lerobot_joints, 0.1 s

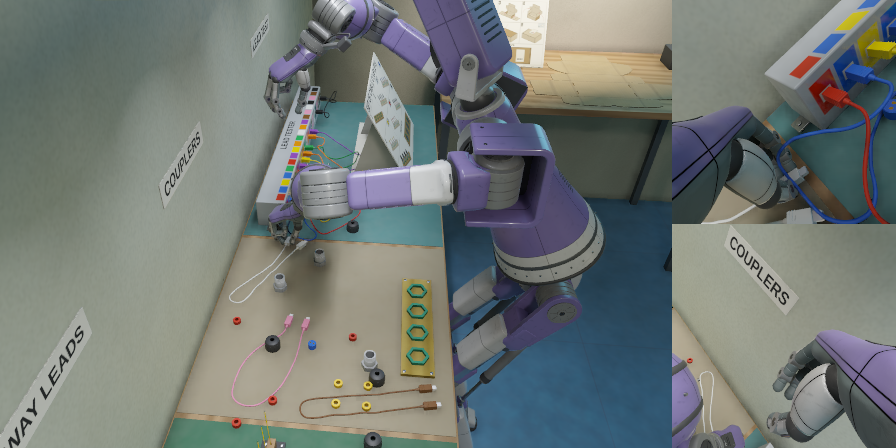R joints 140 34 -78 107 86 -84 53, 486 -24 402, 2 0 -100, 92 39 1, 23, tips 15 28 124, 24 66 125, 6 66 126, -10 40 66. L joints 115 13 -121 97 39 -55 97, 516 -48 16, 1 1 -100, -97 26 0, 8, tips 15 -35 125, 23 -59 125, 6 -58 126, -10 -41 63. Torso joints 424. Base. Camera 265 1120 966, 8 -79 -60, -99 -10 -1
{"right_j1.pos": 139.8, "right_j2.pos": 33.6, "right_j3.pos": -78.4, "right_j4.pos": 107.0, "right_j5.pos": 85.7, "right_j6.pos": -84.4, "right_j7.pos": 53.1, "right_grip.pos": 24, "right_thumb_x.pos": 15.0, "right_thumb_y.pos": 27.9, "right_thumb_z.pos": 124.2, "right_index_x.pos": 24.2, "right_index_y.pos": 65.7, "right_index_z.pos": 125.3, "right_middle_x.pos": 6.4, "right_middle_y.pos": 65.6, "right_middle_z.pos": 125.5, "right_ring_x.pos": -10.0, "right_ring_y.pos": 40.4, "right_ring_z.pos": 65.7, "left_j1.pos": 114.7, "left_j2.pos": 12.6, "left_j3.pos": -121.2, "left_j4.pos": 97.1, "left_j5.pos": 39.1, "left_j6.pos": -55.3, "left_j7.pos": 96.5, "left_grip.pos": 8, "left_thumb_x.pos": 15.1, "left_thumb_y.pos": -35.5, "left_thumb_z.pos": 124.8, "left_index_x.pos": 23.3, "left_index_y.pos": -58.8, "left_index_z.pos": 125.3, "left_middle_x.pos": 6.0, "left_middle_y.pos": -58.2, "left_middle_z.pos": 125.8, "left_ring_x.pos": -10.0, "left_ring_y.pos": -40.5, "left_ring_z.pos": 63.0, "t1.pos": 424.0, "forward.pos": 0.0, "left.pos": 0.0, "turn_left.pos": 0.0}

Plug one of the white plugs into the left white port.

{"right_j1.pos": 139.1, "right_j2.pos": 34.1, "right_j3.pos": -78.3, "right_j4.pos": 107.4, "right_j5.pos": 85.7, "right_j6.pos": -83.5, "right_j7.pos": 51.6, "right_grip.pos": 24, "right_thumb_x.pos": 15.1, "right_thumb_y.pos": 27.3, "right_thumb_z.pos": 124.3, "right_index_x.pos": 24.2, "right_index_y.pos": 65.7, "right_index_z.pos": 125.3, "right_middle_x.pos": 6.3, "right_middle_y.pos": 66.3, "right_middle_z.pos": 125.6, "right_ring_x.pos": -10.0, "right_ring_y.pos": 40.5, "right_ring_z.pos": 65.2, "left_j1.pos": 115.2, "left_j2.pos": 13.9, "left_j3.pos": -121.3, "left_j4.pos": 97.6, "left_j5.pos": 39.1, "left_j6.pos": -54.7, "left_j7.pos": 95.8, "left_grip.pos": 0, "left_thumb_x.pos": 16.3, "left_thumb_y.pos": -52.4, "left_thumb_z.pos": 119.1, "left_index_x.pos": 22.0, "left_index_y.pos": -51.2, "left_index_z.pos": 122.7, "left_middle_x.pos": 5.4, "left_middle_y.pos": -49.7, "left_middle_z.pos": 121.9, "left_ring_x.pos": -10.0, "left_ring_y.pos": -40.5, "left_ring_z.pos": 60.6, "t1.pos": 424.0, "forward.pos": 0.0, "left.pos": 0.0, "turn_left.pos": 0.0}
